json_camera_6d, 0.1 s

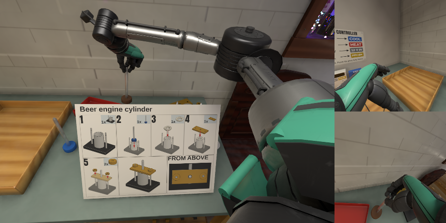R -158 -166 616, -27 57 78, 59 -54 60, 2, tips 16 37 124, 24 54 125, 5 54 126, -10 43 56, -22 41 51. L -500 187 275, -13 2 99, 84 53 10, 96, tips 15 12 123, 21 -106 124, 4 -106 125, -13 -107 122, -28 -104 102. Base. Head -41 37. Camera 555, 6 -75 -66
{"right": {"position": [-0.158, -0.166, 0.616], "rotation": [-0.763, -0.619, 0.185, 0.586, -0.542, 0.603], "gripper": 0.002, "thumb": [0.016, 0.037, 0.124], "index": [0.024, 0.054, 0.125], "middle": [0.005, 0.054, 0.126], "ring": [-0.010, 0.043, 0.056], "little": [-0.022, 0.041, 0.051]}, "left": {"position": [-0.500, 0.187, 0.275], "rotation": [0.522, -0.848, 0.088, 0.843, 0.529, 0.100], "gripper": 0.096, "thumb": [0.015, 0.012, 0.123], "index": [0.021, -0.106, 0.124], "middle": [0.004, -0.106, 0.125], "ring": [-0.013, -0.107, 0.122], "little": [-0.028, -0.104, 0.102]}, "base": [0.000, 0.000, 0.000], "head": [-0.717, 0.644]}

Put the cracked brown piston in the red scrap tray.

{"right": {"position": [-0.212, -0.161, 0.630], "rotation": [-0.772, -0.612, 0.169, 0.572, -0.554, 0.605], "gripper": 0.000, "thumb": [0.016, 0.054, 0.118], "index": [0.022, 0.047, 0.123], "middle": [0.005, 0.043, 0.120], "ring": [-0.010, 0.044, 0.056], "little": [-0.021, 0.041, 0.051]}, "left": {"position": [-0.500, 0.186, 0.274], "rotation": [0.523, -0.848, 0.086, 0.842, 0.530, 0.101], "gripper": 0.096, "thumb": [0.015, 0.012, 0.123], "index": [0.021, -0.106, 0.124], "middle": [0.004, -0.106, 0.125], "ring": [-0.013, -0.107, 0.122], "little": [-0.028, -0.104, 0.102]}, "base": [0.000, 0.000, 0.000], "head": [-0.717, 0.644]}
